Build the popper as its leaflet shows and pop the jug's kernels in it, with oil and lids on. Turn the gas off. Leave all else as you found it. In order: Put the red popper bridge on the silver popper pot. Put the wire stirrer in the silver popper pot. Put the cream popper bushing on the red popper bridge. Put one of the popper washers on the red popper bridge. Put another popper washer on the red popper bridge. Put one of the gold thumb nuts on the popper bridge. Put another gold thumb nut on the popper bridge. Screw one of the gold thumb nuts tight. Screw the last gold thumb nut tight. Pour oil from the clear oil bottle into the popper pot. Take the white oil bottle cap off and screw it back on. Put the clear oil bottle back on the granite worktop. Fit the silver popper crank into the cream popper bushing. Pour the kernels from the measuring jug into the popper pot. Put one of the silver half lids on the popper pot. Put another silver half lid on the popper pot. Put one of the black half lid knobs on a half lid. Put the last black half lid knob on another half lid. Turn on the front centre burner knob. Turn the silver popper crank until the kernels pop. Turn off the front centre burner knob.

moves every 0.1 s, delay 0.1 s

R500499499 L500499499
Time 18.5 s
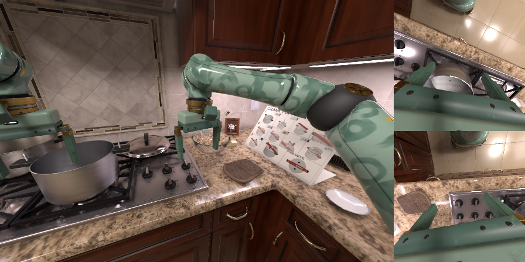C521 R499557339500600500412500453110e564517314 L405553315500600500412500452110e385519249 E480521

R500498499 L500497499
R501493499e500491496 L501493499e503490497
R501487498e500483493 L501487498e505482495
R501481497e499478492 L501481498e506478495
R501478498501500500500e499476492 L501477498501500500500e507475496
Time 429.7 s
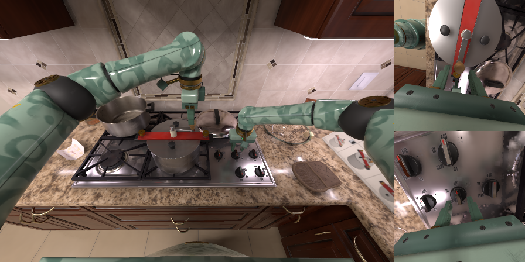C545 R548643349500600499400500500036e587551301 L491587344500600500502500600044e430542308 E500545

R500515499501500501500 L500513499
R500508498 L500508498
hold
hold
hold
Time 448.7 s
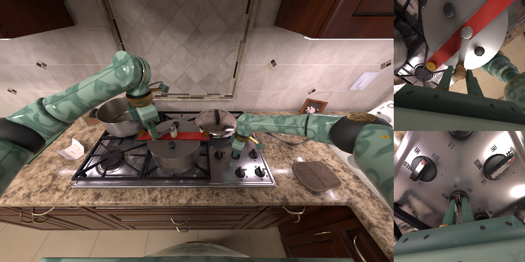C545 R548648349500600500449500414013e588558300 L455591333500600500554500416031e397558296 E500545

L499499503500505500500
L501499500500501501500
L502500498500497501500
L504500496500492500500
L505500493500488500500
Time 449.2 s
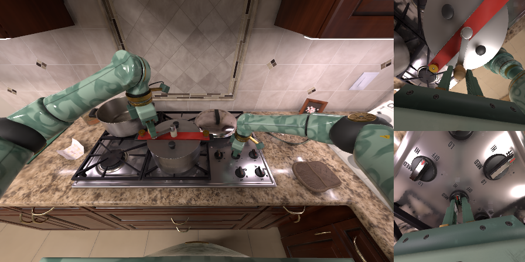C545 R548648349500600500449500414013e588558300 L455591333500600500555500416031e397557296 E500545

L507499491500484500500
L510499489500480500500
L513500488500475500500
L516500488500472500500
L519500489500469500500
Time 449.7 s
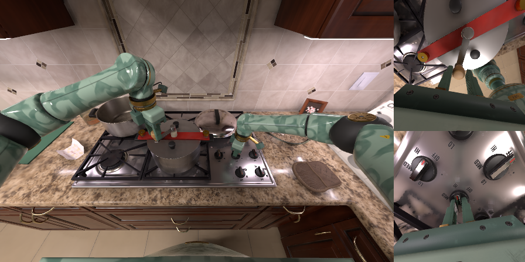C545 R548648349500600500449500414013e588558300 L461591328500600500583500445031e397552297 E500545

L522499490500466500500
L526499492500462500500
L529499495500459500500
L531499500500456500500e524486511
L531499505500454500500
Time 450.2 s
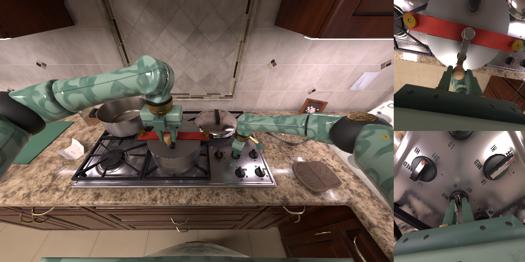C545 R548648349500600500449500414013e588558300 L474591325500600500599500513031e407544302 E500545

L532500512500451500500e530488510
L530499517500450500500e529489508
L527499523500448499500
L523499529501447500500
L517500533501445500500
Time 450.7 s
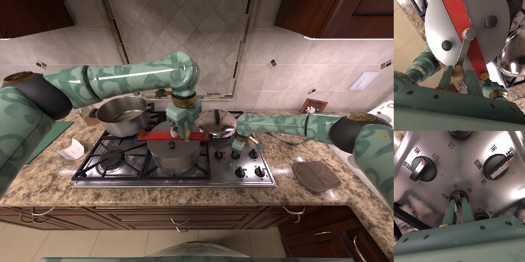C545 R548648349500600500449500414013e588558300 L489592335499600499548501588031e423537307 E500545

L510499536501445500500
L501499537501445500500
L494499538501445500500
L487499535501445499500
L481499532501446500500
